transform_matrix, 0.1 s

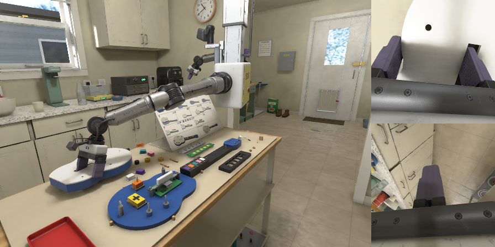R 481 -366 332, 52 0 -85, -85 0 -52, 0. L 334 921 69, 3 38 -93, 100 -10 0, 83. Base. Camera -290 1389 436, 41 -87 -27, -91 -42 -3
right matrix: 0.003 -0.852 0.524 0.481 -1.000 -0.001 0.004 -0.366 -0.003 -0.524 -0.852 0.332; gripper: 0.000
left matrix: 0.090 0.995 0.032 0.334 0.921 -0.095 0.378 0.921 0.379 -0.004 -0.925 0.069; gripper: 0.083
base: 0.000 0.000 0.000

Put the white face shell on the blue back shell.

right matrix: 0.003 -0.852 0.524 0.481 -1.000 0.000 0.004 -0.366 -0.004 -0.524 -0.852 0.332
left matrix: 0.071 0.997 0.032 0.335 0.924 -0.078 0.373 0.920 0.375 0.003 -0.927 0.070; gripper: 0.073
